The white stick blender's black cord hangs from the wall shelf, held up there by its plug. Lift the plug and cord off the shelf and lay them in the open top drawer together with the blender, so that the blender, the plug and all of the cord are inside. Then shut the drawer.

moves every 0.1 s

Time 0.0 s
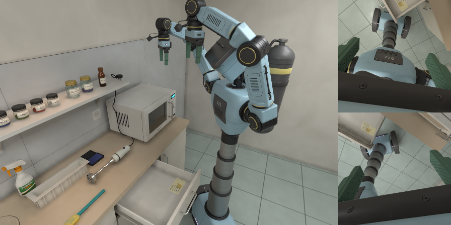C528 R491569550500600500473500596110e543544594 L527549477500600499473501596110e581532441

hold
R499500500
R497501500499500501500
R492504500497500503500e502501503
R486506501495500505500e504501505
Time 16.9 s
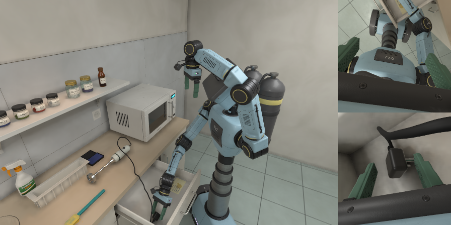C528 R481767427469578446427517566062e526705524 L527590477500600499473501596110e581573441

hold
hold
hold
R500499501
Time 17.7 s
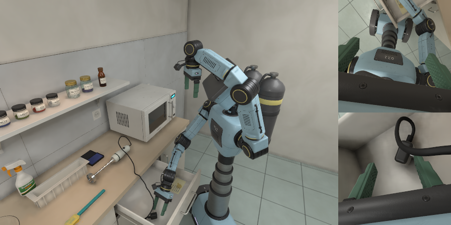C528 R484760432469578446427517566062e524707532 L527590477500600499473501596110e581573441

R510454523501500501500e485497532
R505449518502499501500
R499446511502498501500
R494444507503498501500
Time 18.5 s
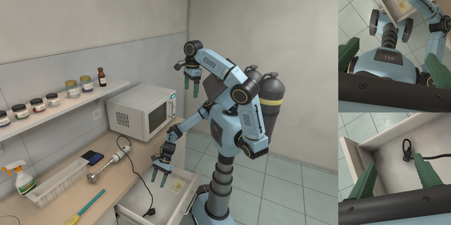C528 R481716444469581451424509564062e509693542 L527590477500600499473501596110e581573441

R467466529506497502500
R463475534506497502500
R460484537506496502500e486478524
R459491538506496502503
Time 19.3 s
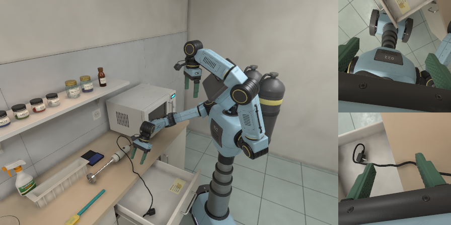C528 R447702475468587462417494556067e499677559 L527590477500600499473501596110e581574441

R457498539505498502500
R458499539505497502505
R457500539505497503500
R458501539505498502504
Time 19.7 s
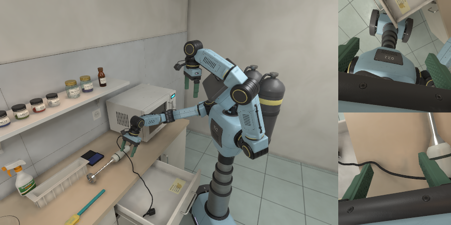C528 R429702492467588467415488552076e497672562 L527590477500600499473501596110e581574441

R460501537505498502500
R463502534505498502500
R471502526504498502500
R481501517
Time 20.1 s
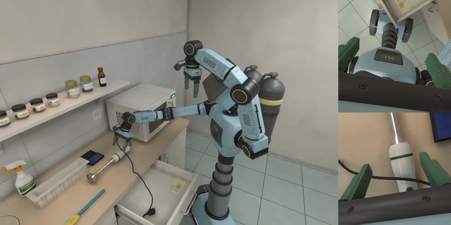C528 R414702506466590471414483548080e496665560 L527590477500600499473501596110e581574441

R491500508501500501500
R497500502501500501503
hold
hold
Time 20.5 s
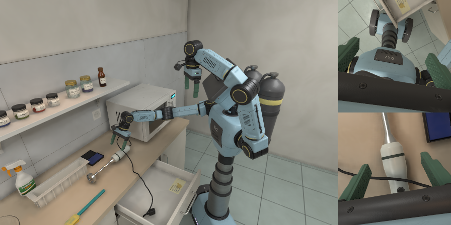C528 R411702508466590472414482547083e495664558 L527590477500600499473501596110e581574441

R500500500
hold
hold
R499508500
R498517500
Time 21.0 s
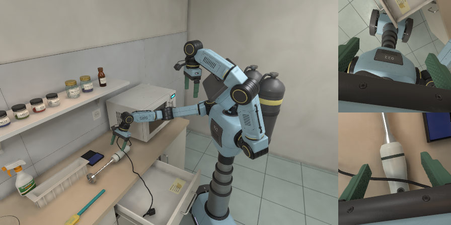C528 R411704508465590472414482548083e496665558 L527590477500600499473501596110e581574441

R498526500
R497528499
R497529499
R497526499
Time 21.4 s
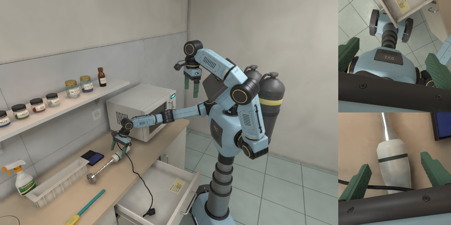C528 R410716508466590472414482547083e496669555 L527590477500600499473501596110e581574441

R497523500
R497521499
R496518499
R497514499
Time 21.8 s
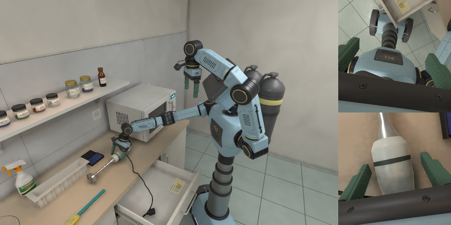C528 R409725508466590472414482547083e497670551 L527590477500600499473501596110e581574441

R498508500
hold
hold
R500500500500500500460
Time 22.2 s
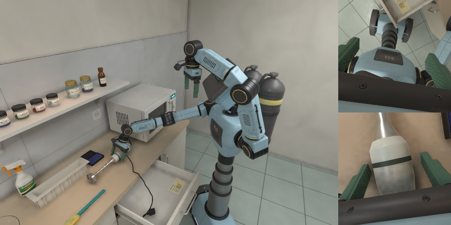C528 R408726508466590472414482547083e497670549 L527590477500600499473501596110e581574441

R500500500500500500460
R500500500500500500460
R500500500500500500460
R500500500500500500460
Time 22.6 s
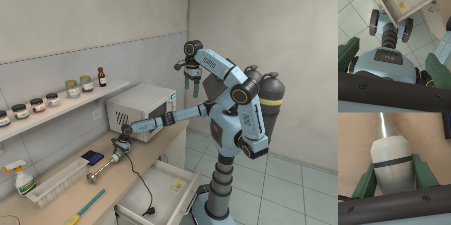C528 R408726508466590472414482547055e497670549 L527590477500600499473501596110e581574441

R500500500500500500490
R500500500500500500490
R500500500500500500490
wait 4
R500491501
R500480500
R501464498
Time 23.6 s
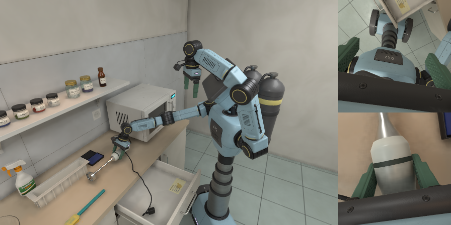C528 R408722508466590473414482547055e497670550 L527590477500600499473501596110e581574441

R505453494
R512451489499500500500e496487516
R519455482498499500500e497490516
R527464474497499499500e499497512
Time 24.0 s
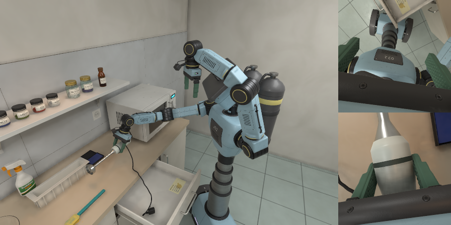C528 R414703502466590471414483548055e496666556 L527590477500600499473501596110e581573441

R533472468497500499500e500502507
R537478463497500500500e501505503
R538481462497500500500e501505498
R539483461496499499500e501504495
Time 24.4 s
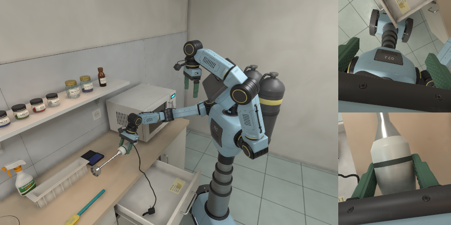C528 R429695487466589468414485549055e496667558 L527590477500600499473501596110e581573441

R539484461496499499500e500502491
R539483461496500499500
R540483460496500499500
R539483461497500499500
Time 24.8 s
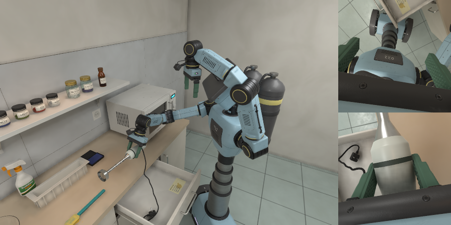C528 R446689470467587463414489550055e496668553 L527590477500600499473501596110e581573441

R539483462497499499500
R538483462497499499500
R538484463496500499500
R536484464
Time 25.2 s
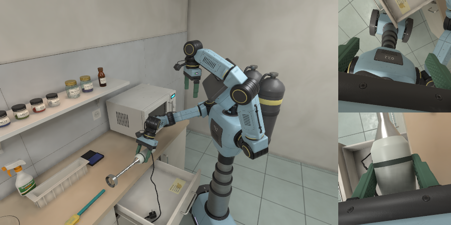C528 R462683454468586460414492551055e497668543 L527590477500600499473501596110e581573441

R534485468497500500500
R526488475497499499500
R517492484
R508495493
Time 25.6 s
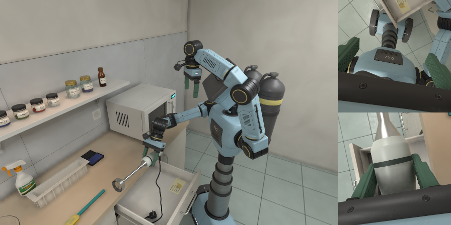C528 R471679444469585457414494551055e499666534 L527590477500600499473501596110e581573441

R503497498
hold
hold
R501507503499500501500
R501518505497500501500
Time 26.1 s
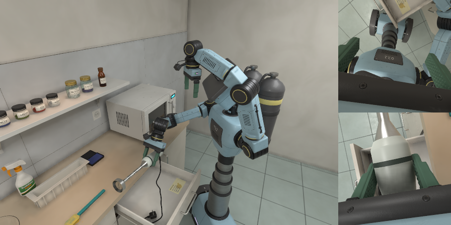C528 R472680444468584457414494551055e499667535 L527590477500600499473501596110e581573441

R502530507496500501500e502525520
R502537509495500501500e503528524
R503542510495500501500e506531525
R503542510495500502500e509531525
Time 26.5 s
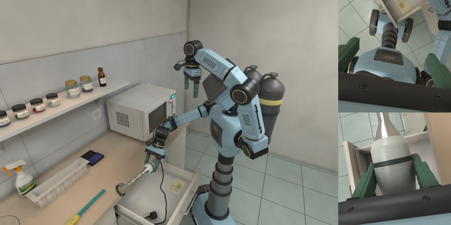C528 R472696448467581451414496551055e501679544 L527590477500600499473501596110e581574441

R504541510495500502500e511530524
R504542510494500502500e512529524
R503542510494500502500
R503542510495499501500
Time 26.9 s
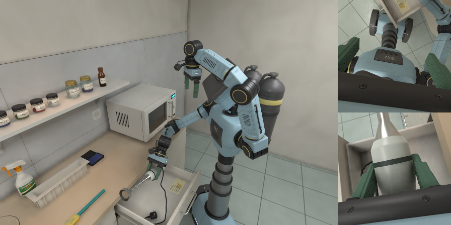C528 R474715452464575444414497551055e506692554 L527590477500600499473501596110e581574441

R503541510495499501500
R503541511495500502500
R504540513496500501500
R505538516498500500500
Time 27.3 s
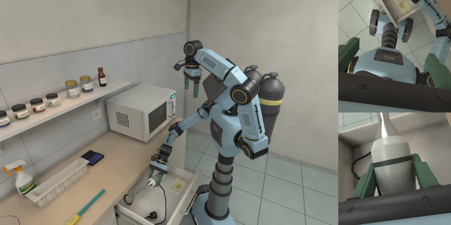C528 R475734456464570439413499550055e514702562 L527590477500600499473501596110e581574441

R506535519500500499500
R507532522502500499500
R508528525505500497500
R509525527507500496500
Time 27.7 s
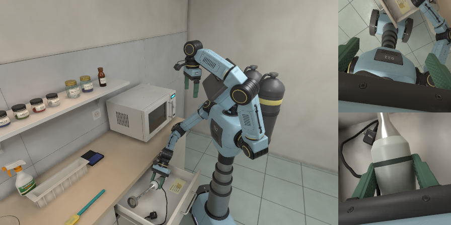C528 R478749465466573441413500550055e519706570 L527590477500600499473501596110e581574441

R508523526508500495500e501497514
R508523523509500495500e499496509
R505521515509500495500
R503520509510499495500
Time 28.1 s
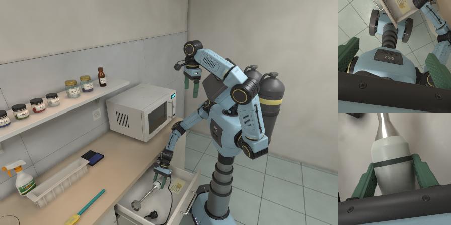C528 R481759475471582451414500550055e519706573 L527590477500600499473501596110e581573441

R501517503509499495500
R501516501509500495500
R501513501508500495500
R501511500506500496530
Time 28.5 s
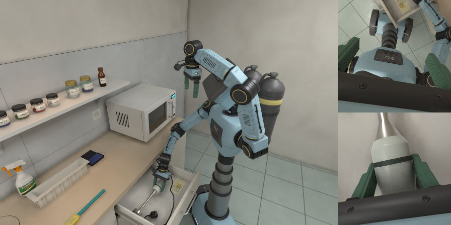C528 R481767476478590462413500550055e517705566 L527590477500600499473501596110e581573441

R500506500
hold
hold
hold
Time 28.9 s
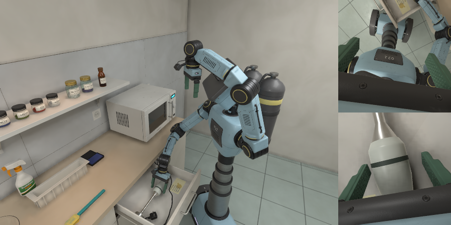C528 R481768476479591464413500550085e517705565 L527590477500600499473501596110e581573441

hold
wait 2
R501493502
R503483505500500500497
R504470507
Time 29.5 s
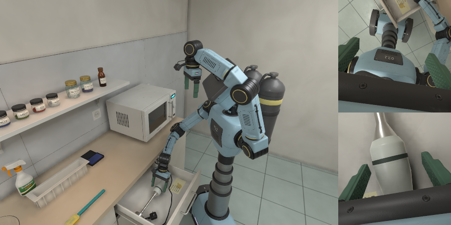C528 R481765477479591464413500550085e516704567 L527590477500600499473501596110e581573441

R506462508
R508456505501500500492
R510452501501500500478
R510451498e487483501
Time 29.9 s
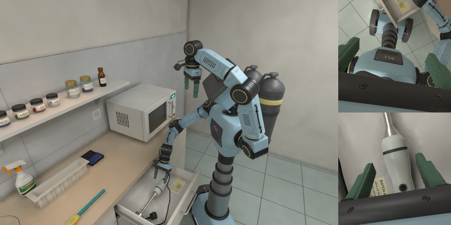C528 R485747479479591465414499550060e513700571 L527590477500600499473501596110e581573441

R510451496500500499486
R510451495
R511452494500499500488
R510454494
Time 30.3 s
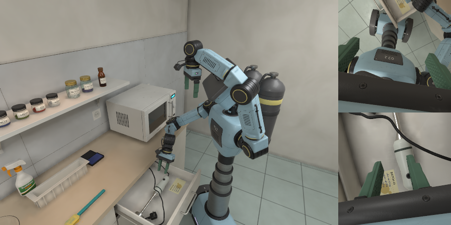C528 R489725477479591464413499550034e508692569 L527590477500600499473501596110e581573441

R509459495500500500496
R506469497
R504480498
R502490498
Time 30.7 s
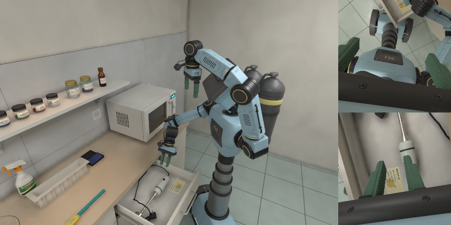C528 R492712475479591464414499550030e504688565 L527590477500600499473501596110e581573441

hold
hold
hold
hold
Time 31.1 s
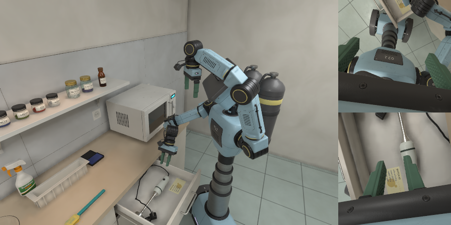C528 R492711475479591464414500550030e504687564 L527590477500600499473501596110e581573441

hold
hold
hold
R507503495501495502497
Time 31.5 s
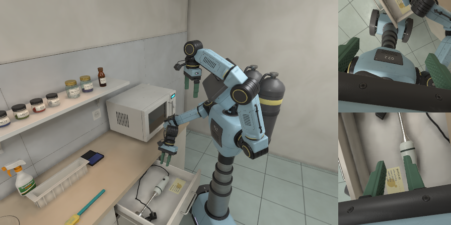C528 R492711475479591464414500550030e504687565 L527590477500600499473501596110e581573441

R516506488502490504500
R526510479504483507496
R534513473505478510491
R539515470505474512500
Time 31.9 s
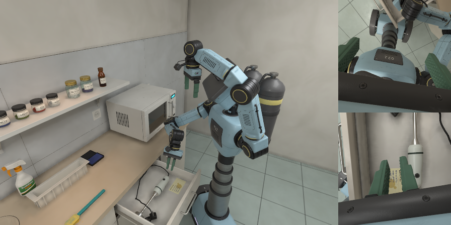C528 R502715467478591464405488529018e504688557 L527590477500600499473501596110e581573441

R541516468506472512495
R541516468506471513500
R540516468506472513496
R541516468506472512500
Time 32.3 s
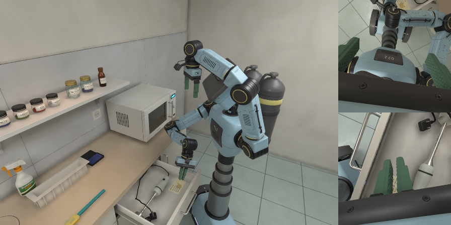C528 R519722454476590463406470486008e505688542 L527590477500600499473501596110e581573441

R541516468506471512500
R541518469506472512500
R539522470505473512492
R533531475505474511500e514498469
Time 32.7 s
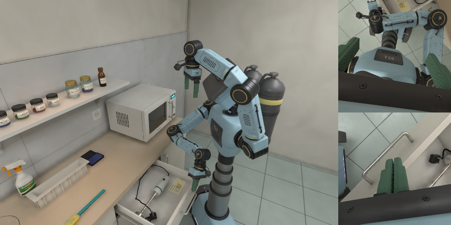C528 R537730440476589461427457447000e511686525 L527590477500600499473501596110e581573441

R526541481504477510500e514503477
R516549488503482508500
R508551495503486506500
R496542502502490504500
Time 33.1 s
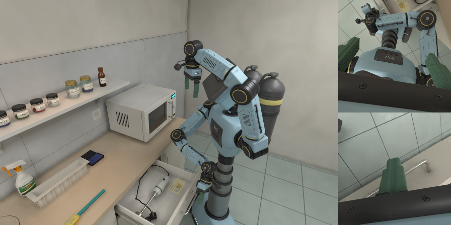C528 R544749434476588460451453426000e517690518 L527590477500600499473501596110e581574441

R488529508501493502500
R484514510
R485505509
R483501509500501500500
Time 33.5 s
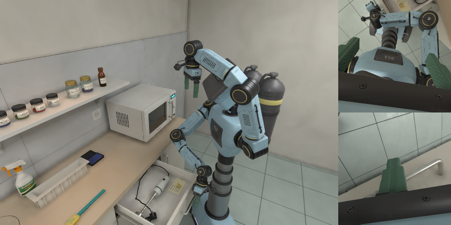C528 R539757438477588459457453423000e515691523 L527590477500600499473501596110e581574441

R479500511499504501500
R468501517498512504500
R455503524498521508500
R449504527498527509500e496505517
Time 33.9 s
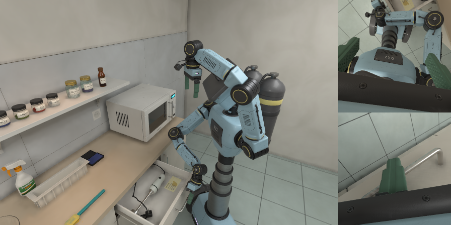C528 R527758444466586461449448431000e512692529 L527590477500600499473501596110e581574441

R449504528497528509500e498505515
R449504529497528509500e499507515
R450505530497528509500e501508513
R450504530497528509500e501507511
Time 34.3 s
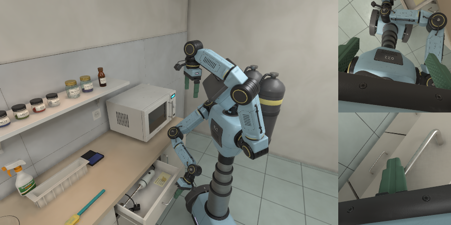C528 R506759455442578475434438458000e511694535 L527590477500600499473501596110e581574441

R451503530496526509500e500505510
R451502530497524508500
R451501529497523507500
R451500529497522507500
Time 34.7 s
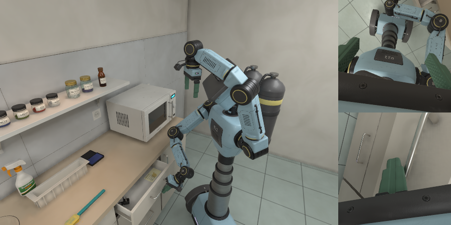C528 R486759467428569495432428486000e511696539 L527590477500600499473501596110e581574441

R453500529497521507500
R455500528498520507500
R458501527498519506500
R467501521498515505500
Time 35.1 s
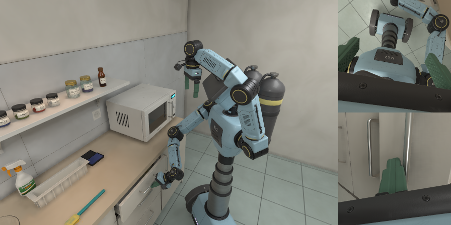C528 R467759478423562514438422508000e511697540 L527590477500600499473501596110e581574441

R478501515498510503500e499497497
R490501507499505502500
R496500502
hold
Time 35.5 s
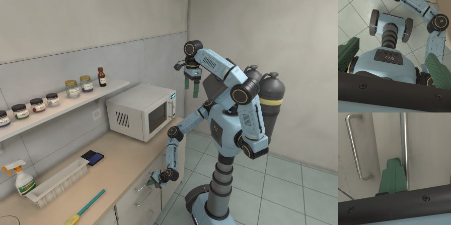C528 R461759482422559521442420514000e511696539 L527590477500600499473501596110e581573441

hold
R500500500
R499500501
R497500502
R495500502
R494500503
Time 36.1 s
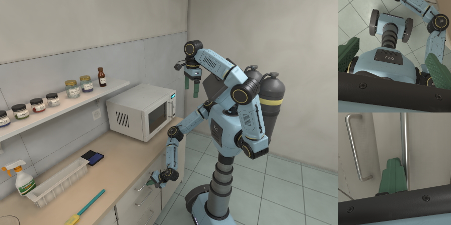C528 R461759482422560520442420514000e511696539 L527590477500600499473501596110e581573441

R494500503
R494500503
R493500503
R493500504
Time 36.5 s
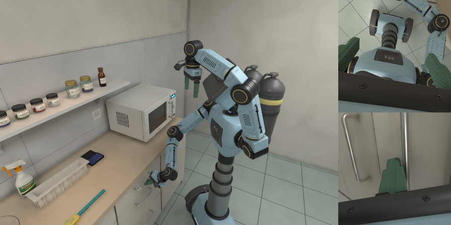C528 R459759483422560520442420514000e511696539 L527590477500600499473501596110e581573441

R493500503
R494500503
R500500500
hold
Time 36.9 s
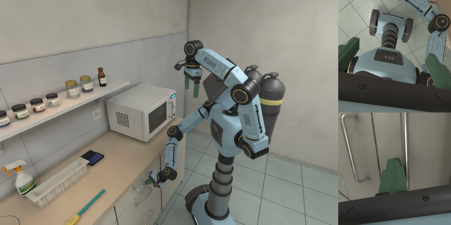C528 R459759484422559520442420514000e511695540 L527590477500600499473501596110e581573441

hold
hold
hold
hold
R504498497
